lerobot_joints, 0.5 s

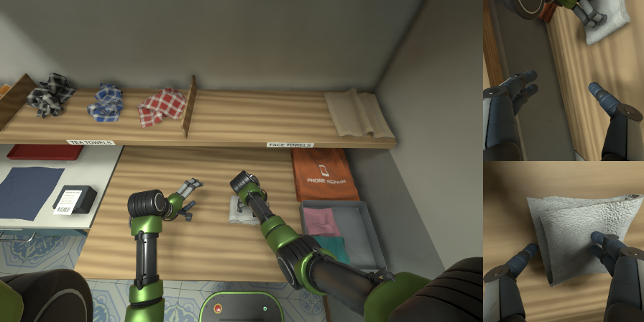R joints -27 19 58 -29 -92 -60, 511 -46 24, 0 13 -99, 1 99 13, 81, tips 0 -50 146, 12 49 147, -12 49 147. L joints 8 -14 121 12 -94 -40, 485 174 224, 69 -48 -54, -44 31 -84, 78, tips 0 48 146, 12 -47 147, -12 -47 147. Torso joints 773. Base. Head 0 54. Camera 106 1 968, 58 0 -81, 0 -100 0
{"right_j1.pos": -26.6, "right_j2.pos": 18.8, "right_j3.pos": 57.6, "right_j4.pos": -28.5, "right_j5.pos": -92.3, "right_j6.pos": -59.9, "right_grip.pos": 65, "right_thumb_x.pos": 0.0, "right_thumb_y.pos": -49.5, "right_thumb_z.pos": 145.6, "right_index_x.pos": 11.5, "right_index_y.pos": 48.9, "right_index_z.pos": 146.6, "right_middle_x.pos": -11.5, "right_middle_y.pos": 49.0, "right_middle_z.pos": 146.7, "left_j1.pos": 7.7, "left_j2.pos": -14.3, "left_j3.pos": 121.2, "left_j4.pos": 11.6, "left_j5.pos": -93.8, "left_j6.pos": -40.4, "left_grip.pos": 62, "left_thumb_x.pos": 0.0, "left_thumb_y.pos": 48.2, "left_thumb_z.pos": 145.6, "left_index_x.pos": 11.5, "left_index_y.pos": -47.1, "left_index_z.pos": 146.6, "left_middle_x.pos": -11.5, "left_middle_y.pos": -47.0, "left_middle_z.pos": 146.5, "t1.pos": 772.5, "forward.pos": 0.0, "left.pos": 0.0, "turn_left.pos": 0.0, "pan.pos": 0.0, "tilt.pos": 54.5}

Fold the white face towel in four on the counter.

{"right_j1.pos": -26.9, "right_j2.pos": 19.5, "right_j3.pos": 56.0, "right_j4.pos": -28.6, "right_j5.pos": -91.6, "right_j6.pos": -59.2, "right_grip.pos": 60, "right_thumb_x.pos": 0.0, "right_thumb_y.pos": -44.8, "right_thumb_z.pos": 145.5, "right_index_x.pos": 11.5, "right_index_y.pos": 43.9, "right_index_z.pos": 146.6, "right_middle_x.pos": -11.5, "right_middle_y.pos": 44.0, "right_middle_z.pos": 146.7, "left_j1.pos": 7.7, "left_j2.pos": -14.2, "left_j3.pos": 121.1, "left_j4.pos": 11.6, "left_j5.pos": -93.8, "left_j6.pos": -40.4, "left_grip.pos": 62, "left_thumb_x.pos": 0.0, "left_thumb_y.pos": 48.5, "left_thumb_z.pos": 145.6, "left_index_x.pos": 11.5, "left_index_y.pos": -47.4, "left_index_z.pos": 146.6, "left_middle_x.pos": -11.5, "left_middle_y.pos": -47.4, "left_middle_z.pos": 146.5, "t1.pos": 772.3, "forward.pos": -0.1, "left.pos": 0.1, "turn_left.pos": 0.0, "pan.pos": 0.0, "tilt.pos": 54.5}
